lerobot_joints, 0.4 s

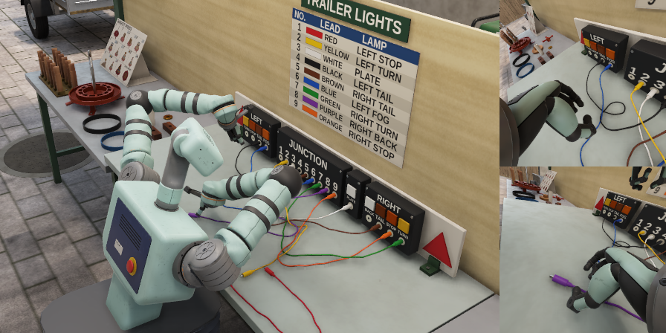R joints 134 17 -96 112 -144 47 -65, 341 233 837, -28 40 -87, 80 59 1, 23, tips 13 15 91, 13 64 91, 6 37 62. L joints 151 90 -112 115 -126 110 -77, 547 314 992, 33 -30 -90, -17 -95 26, 10, tips 14 -23 91, 15 -56 91, 5 -36 62. Torso joints 99. Base. Camera -381 -1189 1918, 47 73 -50, 84 -54 0
{"right_j1.pos": 133.7, "right_j2.pos": 17.4, "right_j3.pos": -96.1, "right_j4.pos": 112.5, "right_j5.pos": -144.0, "right_j6.pos": 47.2, "right_j7.pos": -65.0, "right_grip.pos": 28, "right_thumb_x.pos": 13.2, "right_thumb_y.pos": 15.0, "right_thumb_z.pos": 90.9, "right_index_x.pos": 13.5, "right_index_y.pos": 63.7, "right_index_z.pos": 91.3, "right_middle_x.pos": 5.7, "right_middle_y.pos": 36.8, "right_middle_z.pos": 62.2, "left_j1.pos": 150.8, "left_j2.pos": 90.4, "left_j3.pos": -112.0, "left_j4.pos": 115.2, "left_j5.pos": -125.6, "left_j6.pos": 109.7, "left_j7.pos": -76.8, "left_grip.pos": 13, "left_thumb_x.pos": 14.4, "left_thumb_y.pos": -23.1, "left_thumb_z.pos": 90.8, "left_index_x.pos": 14.7, "left_index_y.pos": -55.6, "left_index_z.pos": 91.4, "left_middle_x.pos": 5.4, "left_middle_y.pos": -36.3, "left_middle_z.pos": 62.0, "t1.pos": 99.2, "forward.pos": 0.0, "left.pos": 0.0, "turn_left.pos": 0.0}

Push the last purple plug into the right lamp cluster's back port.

{"right_j1.pos": 131.7, "right_j2.pos": 15.9, "right_j3.pos": -97.1, "right_j4.pos": 110.1, "right_j5.pos": -142.8, "right_j6.pos": 42.2, "right_j7.pos": -68.0, "right_grip.pos": 28, "right_thumb_x.pos": 13.5, "right_thumb_y.pos": 14.4, "right_thumb_z.pos": 91.4, "right_index_x.pos": 13.0, "right_index_y.pos": 63.8, "right_index_z.pos": 91.2, "right_middle_x.pos": 5.7, "right_middle_y.pos": 36.9, "right_middle_z.pos": 61.6, "left_j1.pos": 150.8, "left_j2.pos": 90.4, "left_j3.pos": -112.0, "left_j4.pos": 115.2, "left_j5.pos": -125.6, "left_j6.pos": 109.7, "left_j7.pos": -76.8, "left_grip.pos": 13, "left_thumb_x.pos": 14.8, "left_thumb_y.pos": -23.3, "left_thumb_z.pos": 90.0, "left_index_x.pos": 14.3, "left_index_y.pos": -55.3, "left_index_z.pos": 91.4, "left_middle_x.pos": 5.4, "left_middle_y.pos": -36.3, "left_middle_z.pos": 62.1, "t1.pos": 99.2, "forward.pos": 0.1, "left.pos": -0.1, "turn_left.pos": 0.0}
